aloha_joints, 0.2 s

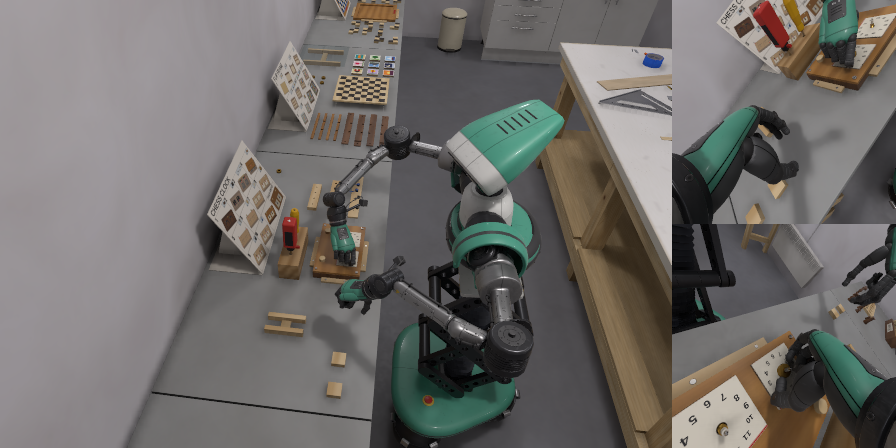R joints 94 30 -102 87 124 -61 -72, 444 0 902, 2 -1 -100, -45 89 -2, 15, tips 17 25 106, 17 68 106, 6 43 72, -10 40 64, -21 39 58. L joints 52 99 -49 137 81 -49 20, 391 267 994, 0 0 -100, -91 42 0, 44, tips 15 -17 124, 24 -77 125, 7 -77 125, -10 -40 66, -21 -39 59. Torso joints 269. Base. Camera 334 1166 2155, 9 -73 -68, -99 -13 1
[0.916, 1.730, -0.851, 2.393, 1.412, -0.853, 0.353, 0.46, 0.015, -0.017, 0.124, 0.024, -0.077, 0.125, 0.007, -0.077, 0.125, -0.010, -0.040, 0.066, -0.021, -0.039, 0.059, 1.633, 0.517, -1.776, 1.521, 2.157, -1.065, -1.255, 0.16, 0.017, 0.025, 0.106, 0.017, 0.068, 0.106, 0.006, 0.043, 0.072, -0.010, 0.040, 0.064, -0.021, 0.039, 0.058, 0.269, 0.000, 0.000, 0.000]

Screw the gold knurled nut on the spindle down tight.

[0.916, 1.731, -0.852, 2.394, 1.413, -0.852, 0.352, 0.46, 0.015, -0.018, 0.124, 0.024, -0.076, 0.125, 0.007, -0.077, 0.125, -0.010, -0.040, 0.065, -0.021, -0.039, 0.060, 1.633, 0.516, -1.777, 1.521, 2.155, -1.064, -1.254, 0.07, 0.017, 0.031, 0.104, 0.018, 0.063, 0.105, 0.006, 0.043, 0.069, -0.010, 0.040, 0.061, -0.021, 0.039, 0.056, 0.269, 0.000, 0.000, 0.000]
